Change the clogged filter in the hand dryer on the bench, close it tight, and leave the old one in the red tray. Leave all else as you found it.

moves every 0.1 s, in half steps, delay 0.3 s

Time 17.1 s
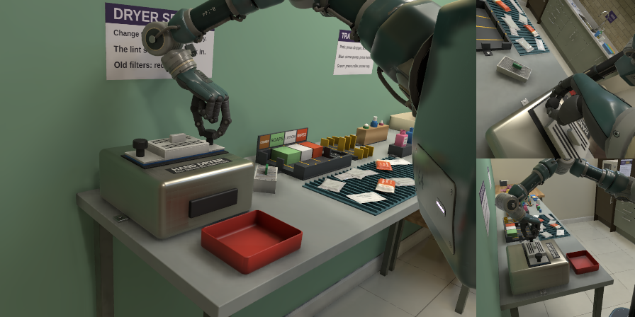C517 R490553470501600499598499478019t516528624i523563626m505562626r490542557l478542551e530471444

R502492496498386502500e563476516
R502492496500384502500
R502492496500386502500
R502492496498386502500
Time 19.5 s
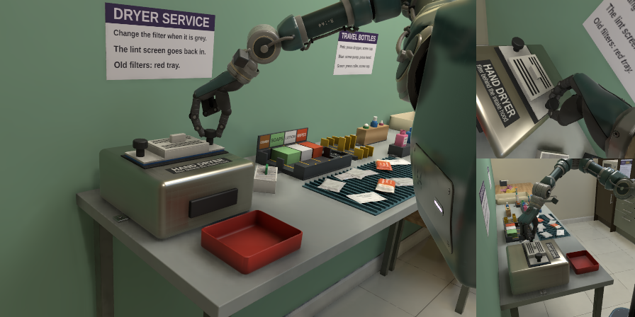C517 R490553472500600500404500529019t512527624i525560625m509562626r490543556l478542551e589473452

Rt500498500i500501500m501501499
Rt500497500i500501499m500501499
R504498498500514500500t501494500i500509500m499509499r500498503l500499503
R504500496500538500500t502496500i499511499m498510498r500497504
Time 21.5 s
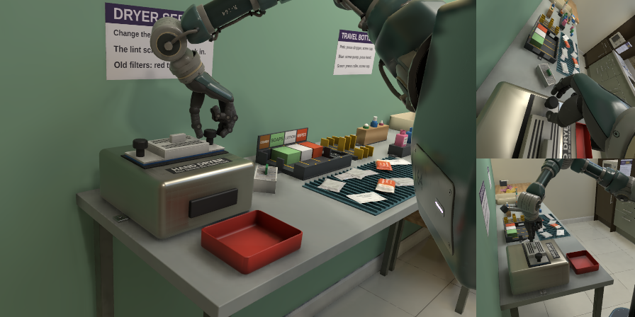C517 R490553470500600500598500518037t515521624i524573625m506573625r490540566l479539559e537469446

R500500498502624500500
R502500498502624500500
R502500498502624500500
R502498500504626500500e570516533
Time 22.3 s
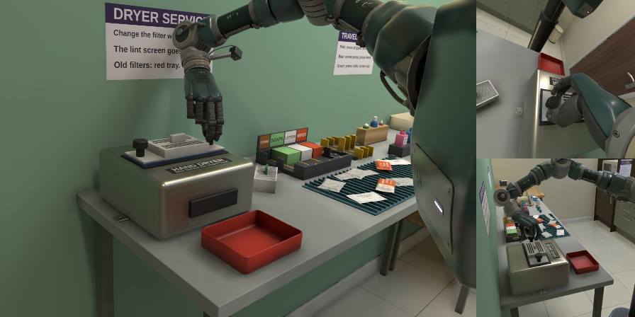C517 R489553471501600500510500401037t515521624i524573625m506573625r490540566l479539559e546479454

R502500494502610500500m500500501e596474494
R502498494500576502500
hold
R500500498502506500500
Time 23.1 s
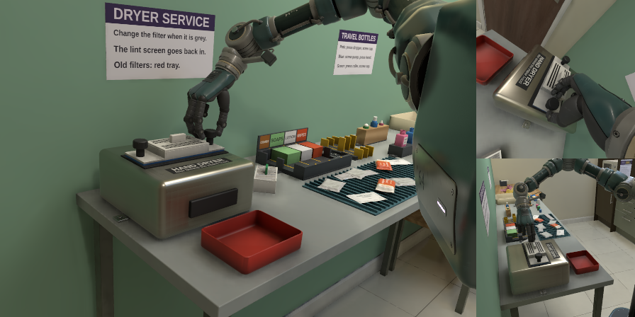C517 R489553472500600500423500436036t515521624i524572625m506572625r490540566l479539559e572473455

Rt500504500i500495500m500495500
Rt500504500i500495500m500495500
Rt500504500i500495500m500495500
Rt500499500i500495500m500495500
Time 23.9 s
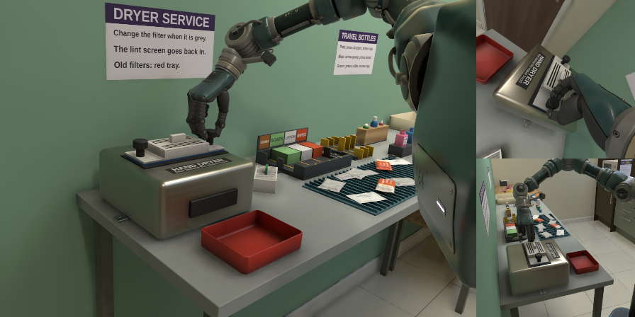C517 R489553472500600500423500436024t515524624i524563626m506561626r490540566l479539559e572473455

Rt502517496i499493498m500495496r500500497l500500497
Rm500494497
R502496496500484500500t501513497i499493498m499493497r500500497
R502496496500444500500t501513497i499492498r500500497l501501498
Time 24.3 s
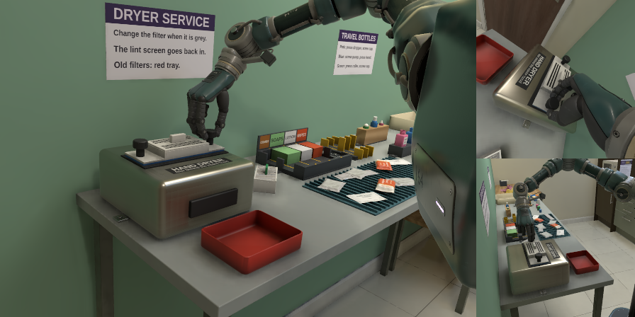C517 R490553472500600500423500436021t515526624i524563625m507561625r490540564l479540558e572473455

R502496496498410500500t501514497l501501498
R502496498498390500500m500493497r500500497l501501498
R502496496498382500500t501516496i499490497m500492497l500500498
R502496496496378500500t501517495i498488496m500490496r500501497l500500498
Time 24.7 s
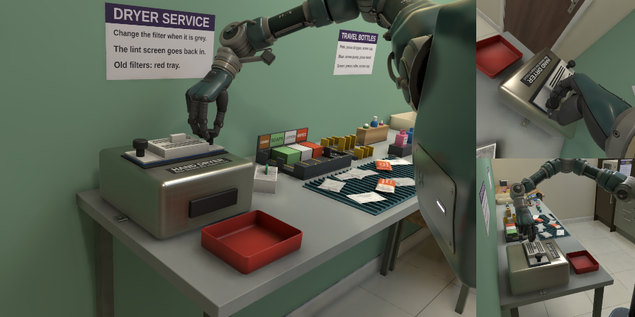C517 R489553471500600500448500414020t515527624i524564625m506561625r490540561l479540555e565478457

R504494496496376500500l500500498
R504494496498374500500t500517495r500501498l500500498
R504494496498372500500r499501498l500501498
R504494496498372500500
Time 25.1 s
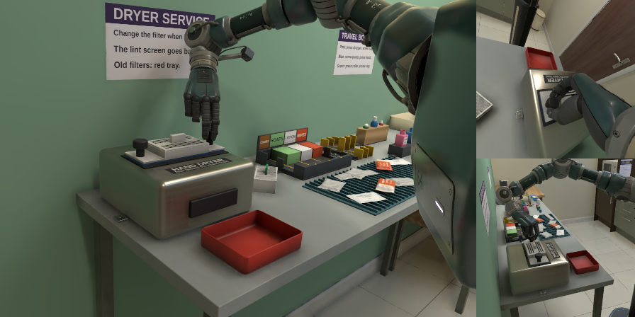C517 R489553470500600499529500404020t516528624i524564626m506561625r490541558l479541553e544480454

R504492496498372500500
R504492496500374500500m500491496r500502499
R504492498500372500500
R504490498500372502500
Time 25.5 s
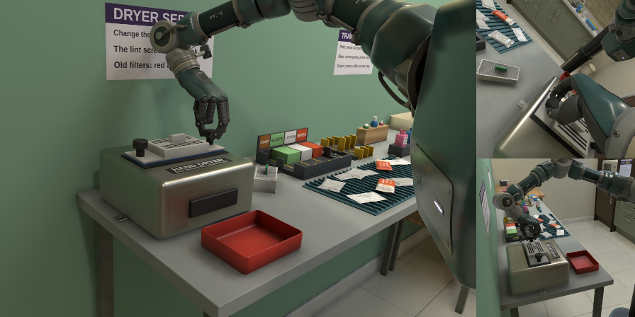C517 R490553470500600499596500472020t516528624i523564626m506561625r490542556l478542551e534476448

R504490498498372502500
R504490498498372502500e571476513
R502488498500372500500e588488522
R502488498500374502500e604502527
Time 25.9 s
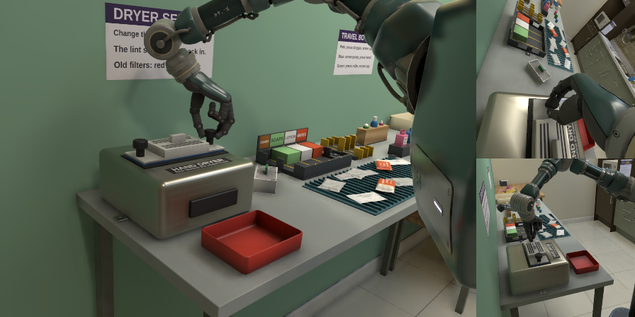C517 R491553470500600499588500547020t516528624i523564626m506561625r490543556l478542551e541468447

R500488498500374502500
R500488498498378502500
R500488498500382502500e625538518
R498488496500384502500t499518494e608524503
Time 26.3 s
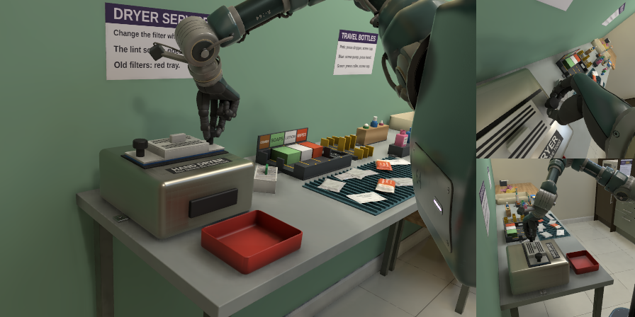C517 R491553471501600500520500598020t516527624i523564626m506561625r490543556l478542551e560467452

R498490494498386500500e588502490
R498490494498396500500e561486484
R500492494498414502500e533474480
R500492494498428502500e519484487
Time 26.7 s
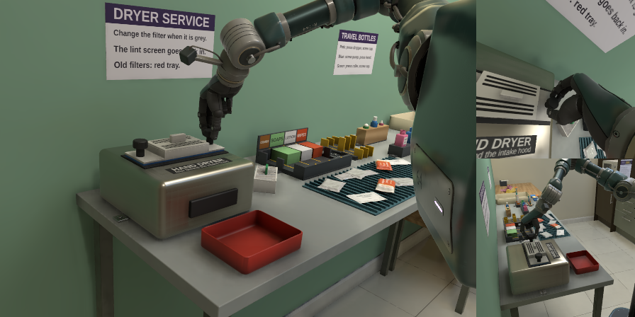C517 R491553472501600500443501582020t515528624i524564626m506561625r490543556l478542551e582472454

R500490496498436502500e526526504
R500490496498450502500e531552516
R500490496498472502500
hold
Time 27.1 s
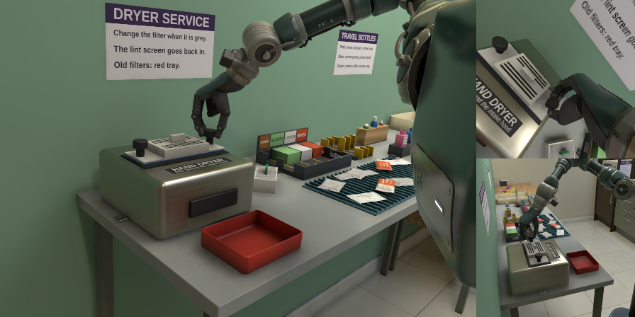C517 R491553472501600501409500541020t514528624i523564625m506561625r490543556l478542551e588471452

hold
hold
R502490496500504500500t500509498i499494498m500495498
Rt501500500i500501500m500500501
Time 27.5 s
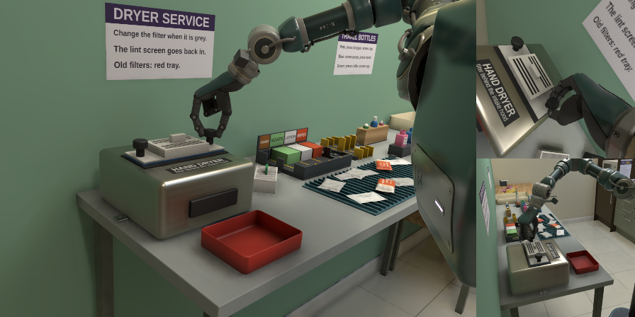C517 R491553472500600500404500529020t514527624i523563625m506561625r490543556l478542551e590475453

R502490496500504500500t500499500m500501500
R502494496t500499500i500502500m500502500
R502500496t500499500i500502500m500502499
R502502498500504500500t500498500i500503500m500502499
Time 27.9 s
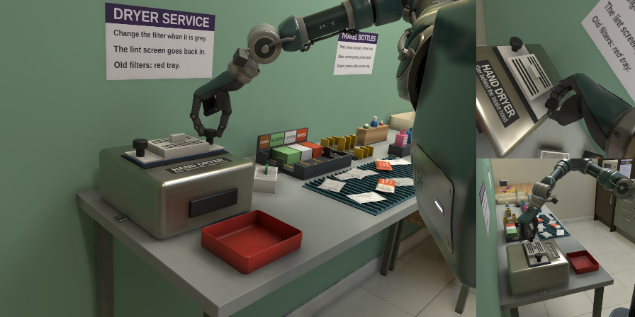C517 R490552472500600501405500531023t514525624i524565626m506563627r490543556l478542551e590474453

R502502496500526500500t501493500i500507500m500510499r500498503l500500502
R504502496500550500500t501494500r500499503l500499503e486486497
R502500494500564500500t501497500m500506500r500498506l501498506
R502498498502572502500r500499503l501498505
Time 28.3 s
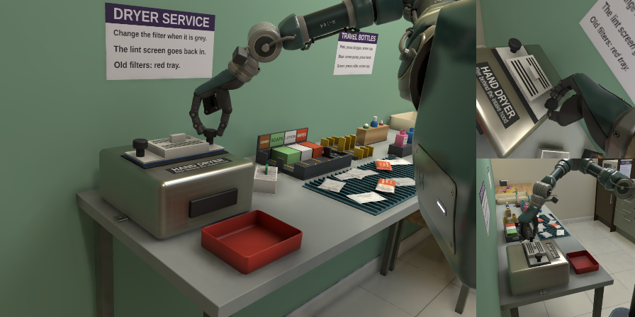C517 R491552472500600500407500537029t514523624i524568626m506567625r490543556l478542551e589473452

R502498498502588500500t500501500l500500503
R502498496502600502500r500498503l500500502
R502500496502604502500l500500502e427524521
R504500498502602500500r500499503
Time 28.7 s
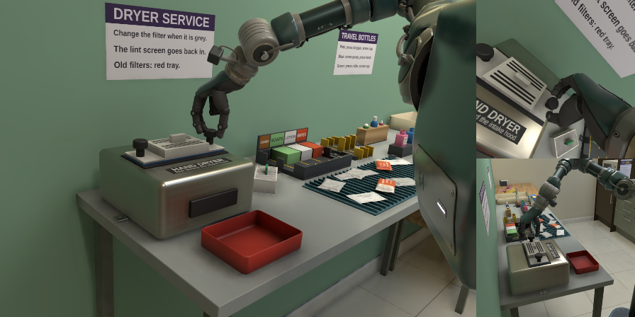C517 R491552471500600500444500583038t515520624i524573626m506573625r490541561l478540557e584474454

R504500496502604500500r500500502
R502500494502612500500l501500501
R500502494500620500500r500501501
R500502494500626500500r500501501
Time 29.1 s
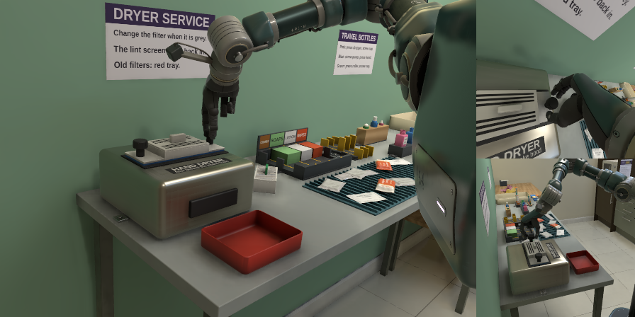C517 R491553471500600500503500600037t515520624i524573626m506573625r490539565l478539559e567474456

R502502496502626500500
R502502496502626500500
R502502498502626500500
R500500498502626500500
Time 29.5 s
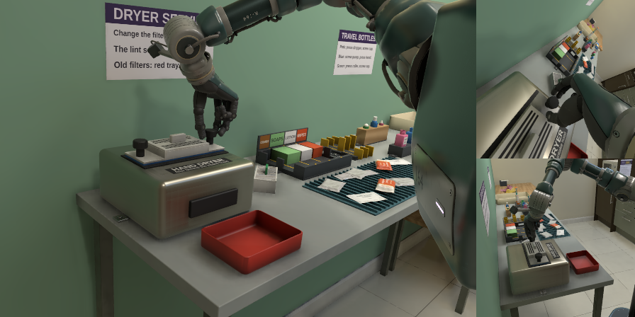C517 R491553470500600500578500563037t515520624i524573626m506573625r490540566l479539560e545470450

R500500498502626500500
R500500496502624500500
R502500498502624500500
R502500498502626500500
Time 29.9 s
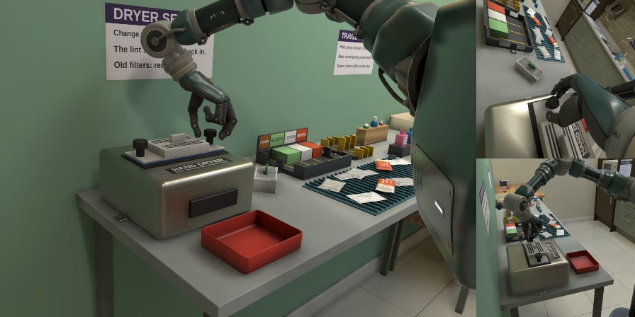C517 R490553470500600500598500480037t515520624i524573626m506573625r490540566l479539560e535476449

R502500500502626502500
R502498500502626502500
R502498498502624502500
R502498498504620500500
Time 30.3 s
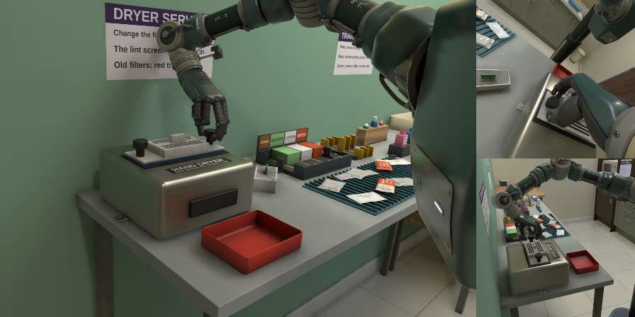C517 R489554470500600500547500412037t515520624i524573626m506573625r490540566l479539560e540480453

R502498498504612500500e618516522
R502498496502600502500m500501500
R500498494502588502500
R500498494502578502500m500502500
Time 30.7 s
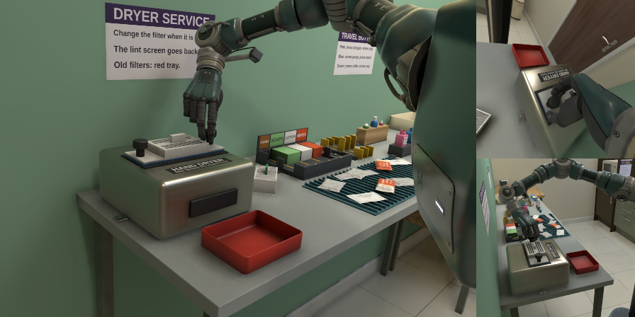C517 R490553472501600500466501406037t515520624i524573626m506571625r490540566l479539560e561481458

R500498494502550500500
R502498496500520500500m500503501
Rm500502501
hold
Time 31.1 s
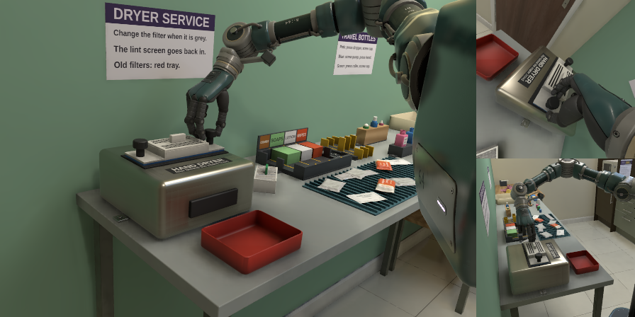C517 R490553471500600500423500436037t515520624i523572625m506572625r490540566l479539560e577482458

Ri500502500
Rt500505500i500495500m500496500
hold
Rt500505500m500495500
Rt500499500i500495500m500495500
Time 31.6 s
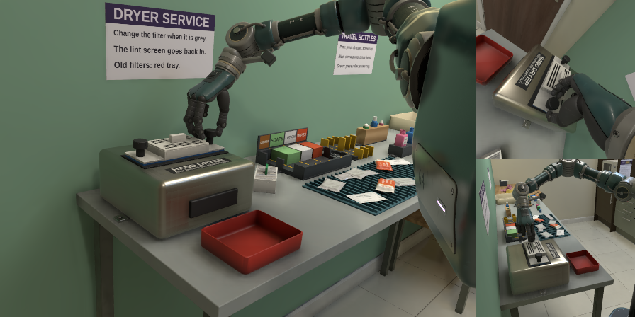C517 R490553471500600499423500437037t515520624i523572625m506572625r490540566l479539560e577482458

Rt500499500i500495500m500495500
Ri500495500m500495500
Ri500495500m500495500
Ri500499500m500495500
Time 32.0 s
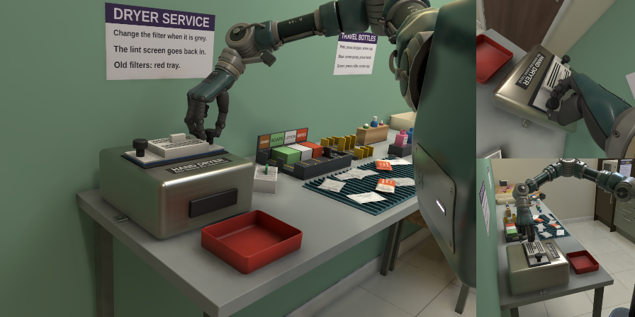C517 R490554471500600500423500436027t515524624i524565625m506566625r490540566l479539560e577482458

Rm500495500
Rt500502500i500498499m500499500
Rt501510498i499494498m500497498r500500499l500500499
Rt502517496i499490497m500494496r500500497l500500497
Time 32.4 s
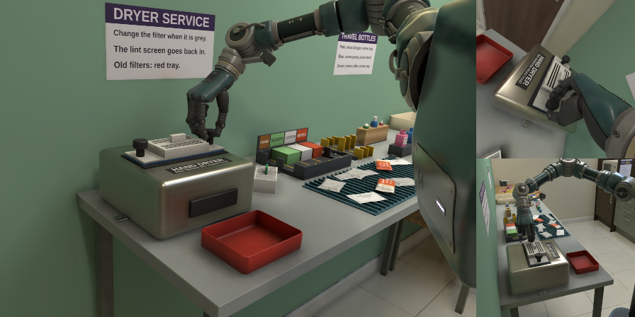C517 R489554471500600500423500436023t515523625i524562626m506561626r490540566l479539560e577482458

Rt502518495i498490497m500492496
Rt501513497i499491498m500494498r500500497
R502498496500484500500m499494498r500500497l501500498
R502496496500454500500l501501498
R504498498498432500500t501513497r500500497l501501498e430504505
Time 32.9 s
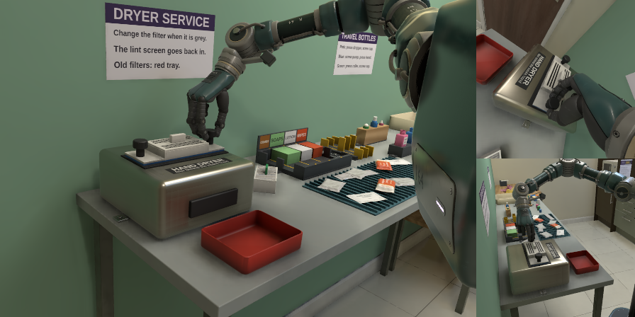C517 R489554471500600500423500436021t515525624i524562626m507560625r490540563l479540557e577482458

R504498498498416500500t501514497i498491497r500500497l500500498e397474491
R504498498498396500500t501515496i498489496m500492496l500500498
R502498496498380500500t501517496i497487496m500491496r500501497l500500498
R504496496496374500500t501518495i497487495l500501498
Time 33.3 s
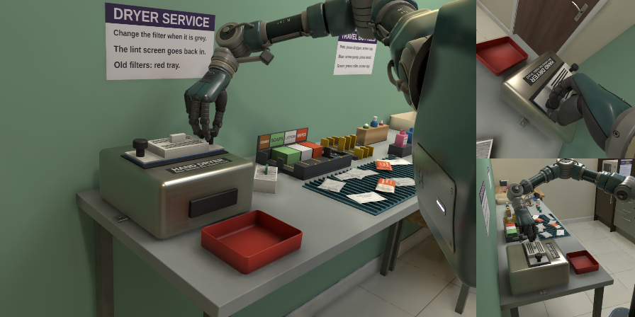C517 R489553471500600500455500411020t515526624i524562626m506561625r490540560l479540554e565481458

R504496496498374500500
R504496496498374500500i498486495r499501499l500501499
R504494496498372500500
R504494498498372500500
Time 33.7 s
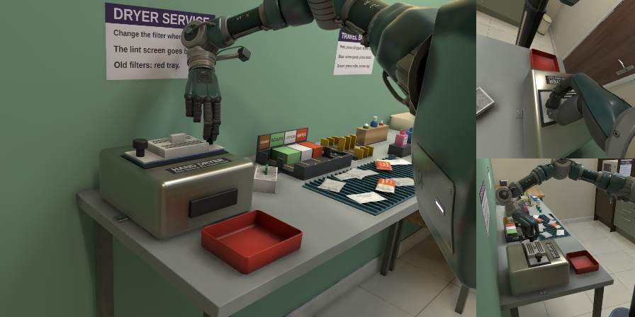C517 R489553470500600500537500407020t515527624i523563626m506561625r491541557l479541552e542480453

R502494498498372500500r500502499
R502492498500372500500
R502492498500372500500
R502492498500372502500
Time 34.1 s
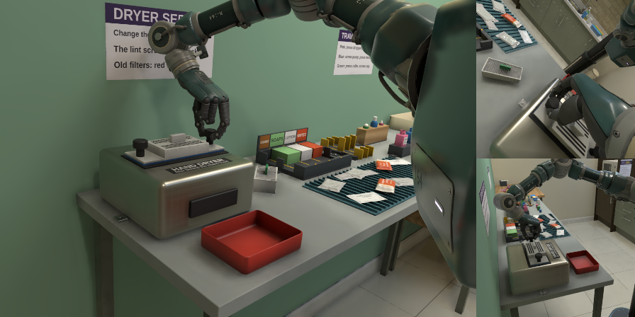C517 R490553470500600499595500469020t515527624i524562626m506561625r490542556l478542552e535475448

R502490498498372502500e561472510
R502490498498370502500e579482517
R500490496500370502500e594492522
R500488496500372502500
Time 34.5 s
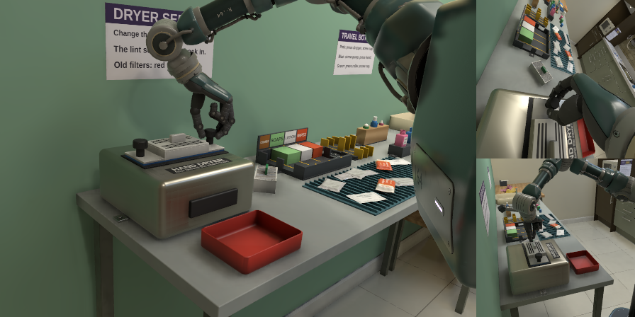C517 R491553470500600499578500562020t515526624i524562626m506561625r490543556l478542551e542468448

R500488496500374502500
R498488496500380502500
R498488494500386502500e621540516
R497490492498390500500e600518499
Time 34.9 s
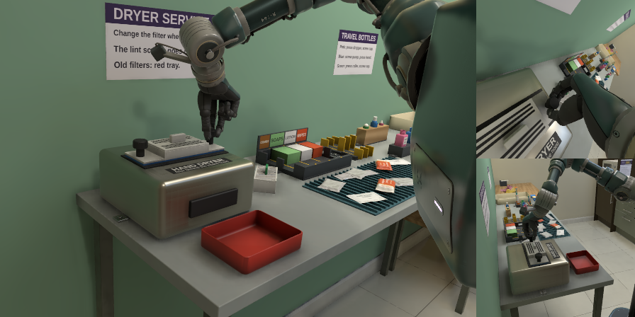C517 R491554471501600500502500600020t515526624i524563626m506561625r490543556l478542551e563469453

R497490492498394500500e583502489
R497490492498404502500e561494486
R499492492498418502500e541492487
R499492492498428502500e526496492
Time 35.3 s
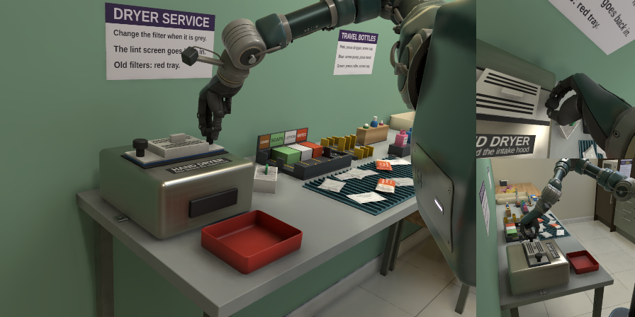C517 R491554472502600500441501581020t515527624i524563626m506561625r490543556l478542551e583474454

R499492492498434502500e522514501
R499492492498450502500e516524507
R501492492498474502500
hold
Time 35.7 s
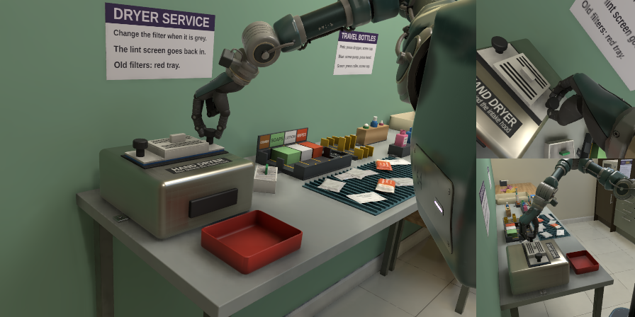C517 R491553472501600500407501536020t514527624i524562626m506561625r490543556l478542551e589473453

hold
Rt501516495
R502492494500502502500t500508498i499494498m500496498
R501492492500504502500t501500500i500501500m500500501
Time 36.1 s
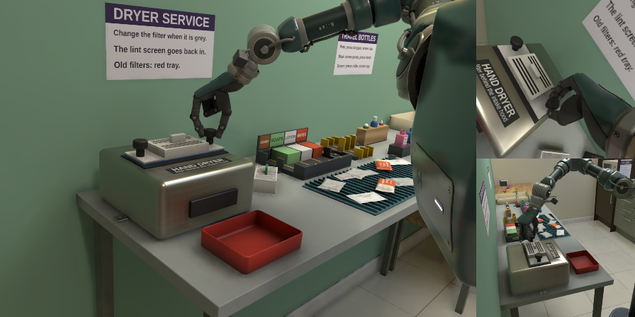C517 R490553472500600500404500530020t514527624i524562626m506561625r490543556l478542551e590475453

R501492492500504500500t500499500m500501500
Rt500498500i500502500m500501500
Rt500498500i500502500m500501499
R502498496498506500500t500497500i500503500m500502499
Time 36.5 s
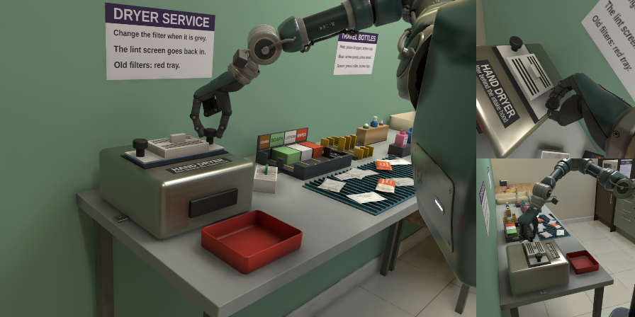C517 R491553472500600501405500531023t514525624i524564626m506563627r490543556l478542551e590475453

R502498496500526500500t501493500i500509500m500510499r500499502l500499503
R502498496500548500500t501496500i500507499m500511498r500498506e486484497
R502498496502560502500t501499500m500507499r500498504
R502498498502568502500m500501500r500497504l501498503
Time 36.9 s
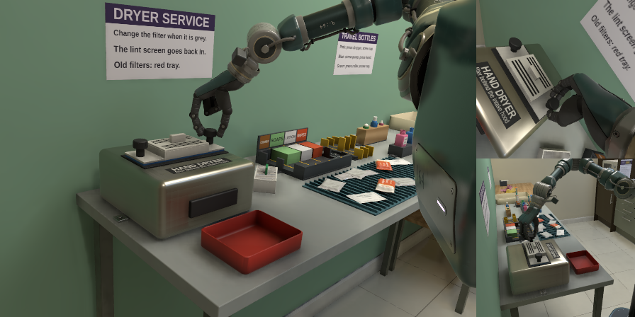C517 R491552472501600500407501538031t514522624i524568626m506567626r490543556l478541552e589473453

R502498498502584502500r500498504l501498503
R502498498502600502500l501499503
R502498498502606502500e429526521
R504500498502604500500r500500502l500500502
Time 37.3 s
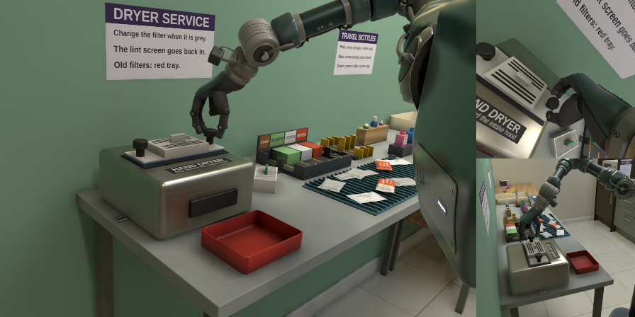C517 R491552471500600500435500576037t515521624i524573625m506573625r490539562l479539556e585474454

R502502494500602500500r500501501
R502500494500610500500r500501501
R502500494502620500500r500501501l500500501
R502502496502626498500
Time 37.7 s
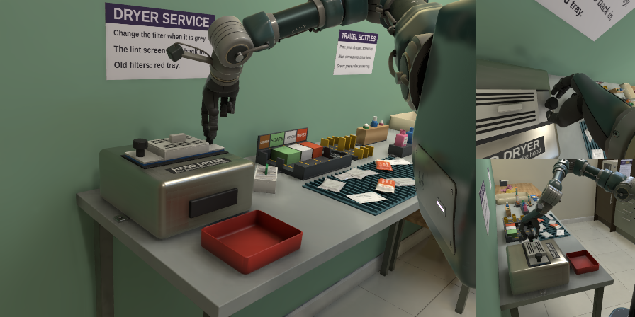C517 R491553471500600500502500600037t515521624i524573625m506573625r490539565l479539559e568475456

R500502496502626500500
R500500498502626500500
R502500498502626500500
R502500496502626500500
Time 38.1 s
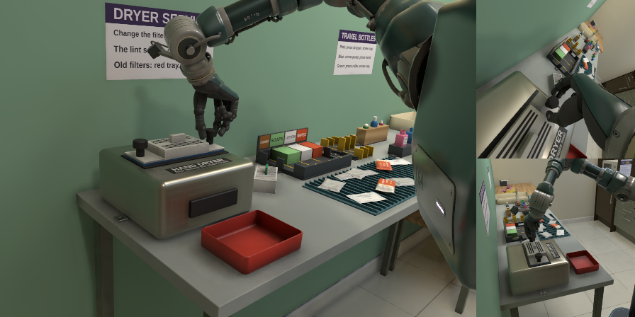C517 R491553470500600500576500564037t515521624i524573625m506573625r490540566l478539559e545470450

R502500496502626500500
R500500498502624500500
R500500500502624500500
R500500500502624500500
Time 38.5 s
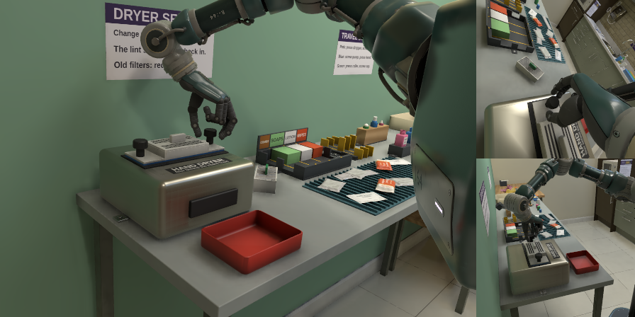C517 R490553470500600500596500471037t515521624i524573625m506573625r490540566l478539560e535476449

R502500498502626502500
R502498498504626502500
R504498498504624500500
R504498498502620500500
